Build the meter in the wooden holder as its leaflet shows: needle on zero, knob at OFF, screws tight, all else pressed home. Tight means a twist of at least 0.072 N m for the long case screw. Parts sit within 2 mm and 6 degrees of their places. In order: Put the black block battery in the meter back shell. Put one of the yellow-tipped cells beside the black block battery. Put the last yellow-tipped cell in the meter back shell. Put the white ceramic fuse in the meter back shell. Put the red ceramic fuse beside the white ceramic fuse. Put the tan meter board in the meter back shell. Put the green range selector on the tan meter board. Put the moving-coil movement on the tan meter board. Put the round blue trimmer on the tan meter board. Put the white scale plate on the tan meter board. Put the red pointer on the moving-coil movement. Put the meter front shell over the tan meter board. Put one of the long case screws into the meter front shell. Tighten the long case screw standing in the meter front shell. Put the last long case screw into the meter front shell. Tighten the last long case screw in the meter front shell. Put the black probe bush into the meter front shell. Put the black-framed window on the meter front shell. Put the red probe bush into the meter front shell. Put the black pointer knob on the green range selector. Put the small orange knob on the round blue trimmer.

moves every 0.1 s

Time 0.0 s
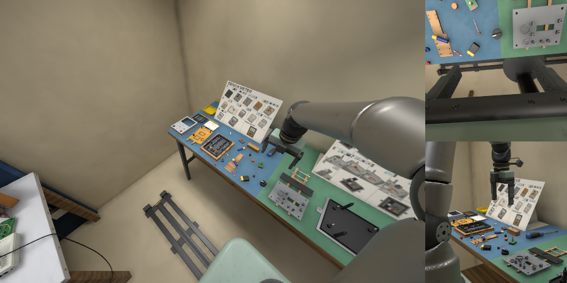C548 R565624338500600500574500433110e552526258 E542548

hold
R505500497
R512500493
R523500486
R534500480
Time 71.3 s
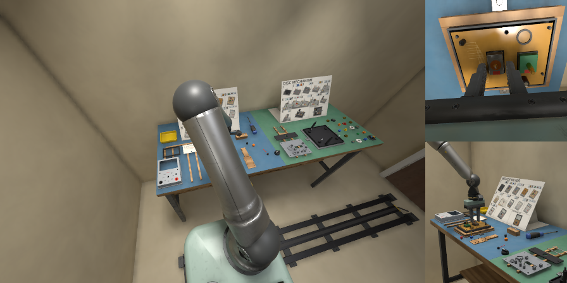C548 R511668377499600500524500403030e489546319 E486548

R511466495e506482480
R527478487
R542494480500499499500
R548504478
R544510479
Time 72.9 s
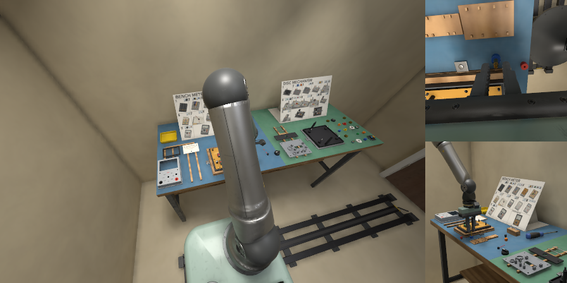C548 R539673364500600500525500403019e505541322 E486548

R500510500
R500510500
R500508500
R500505500
R500503500
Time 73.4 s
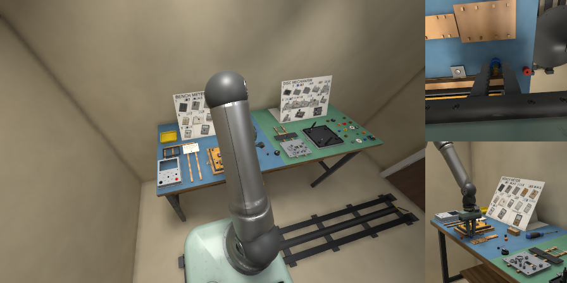C548 R539677364500600500525500403019e506544326 E486548

hold
R500500500
hold
R500500500500500500481
hold
hold
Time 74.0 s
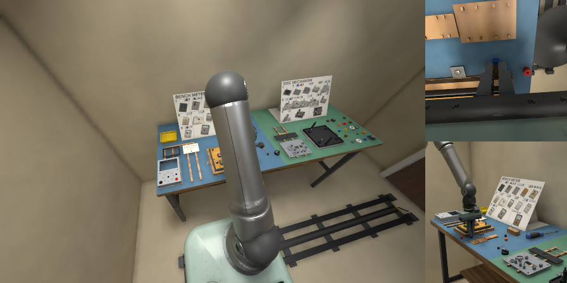C548 R539678364500600500525500403007e506544326 E486548

hold
R500498500
R500490500
R499480500
R493468502
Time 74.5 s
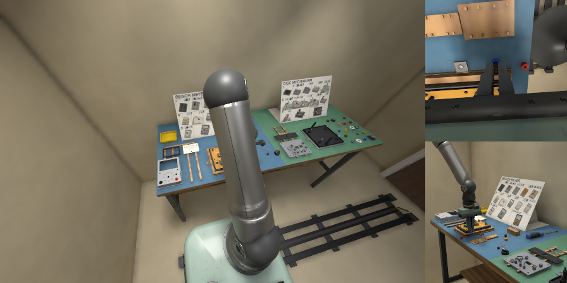C548 R539671364500600500525500403007e505541322 E486548

R484461505e485484469
R470465509e480488471
R460476512e479495478
R469500509
R484521504
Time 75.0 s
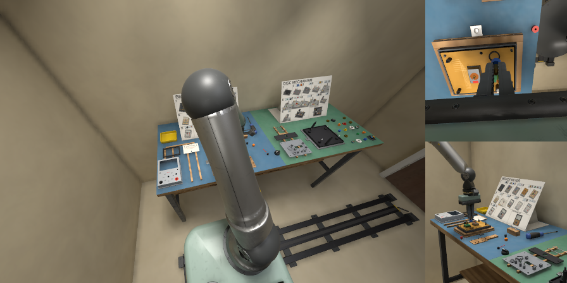C548 R524661369500600500525500403007e496537311 E486548

R495524502
R499517500
R500508500
hold
R500500500
hold
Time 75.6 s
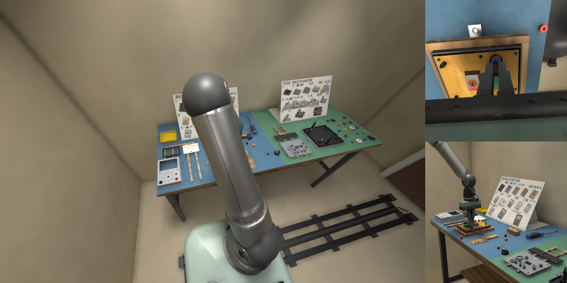C548 R523667369500600500525500403007e495541316 E486548

hold
R500502500
R500504501
R500505501
R500505500
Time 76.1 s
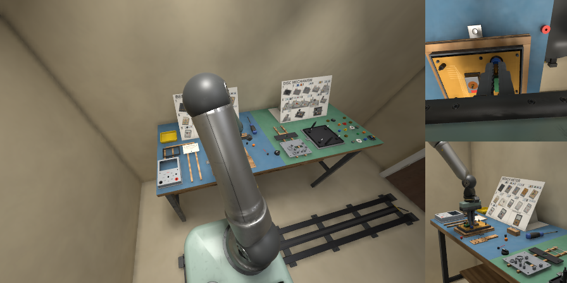C548 R523669369500600500525500403007e495541317 E486548

hold
hold
R500501500
hold
R500501500500500500510
R500501500500500500509
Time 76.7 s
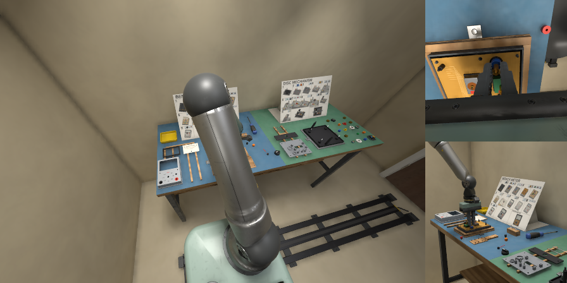C548 R523670369500600500525500403012e495542318 E486548

hold
hold
R500498500
R500490500
R498482501500499500500
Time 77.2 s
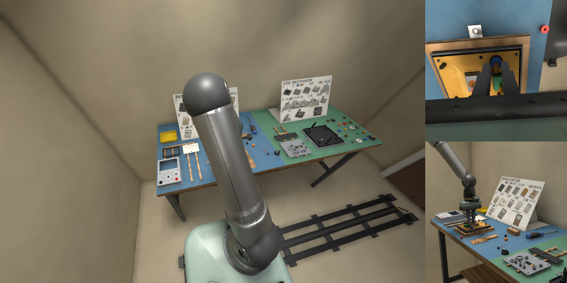C548 R523667369500600500525500403016e495541316 E486548

R487477506500491500500
R473476511500480500500
R459486517500470500500
R450498522500463500500
R446503524500459500500
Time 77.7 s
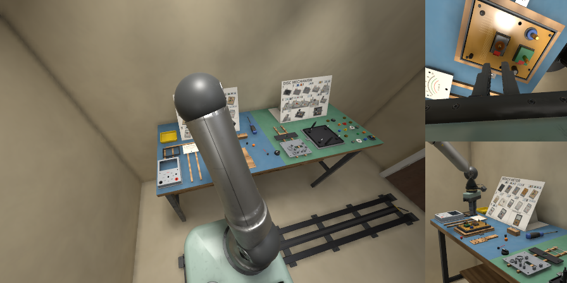C548 R503660378500600500569500428016e493539311 E486548

R446503524500459500500e485513509
R446503524500459500500e484515511
R445504524500459500500e486516513
R448506522500461501500e488518515
R452510521500464501500
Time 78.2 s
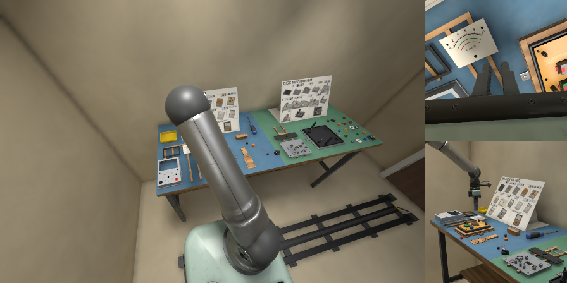C548 R473662390500600499600500498016e484548318 E486548

R462516517500472501500
R474520512501481501500
R486519506501489500500
R494515502500496500500
R499509501
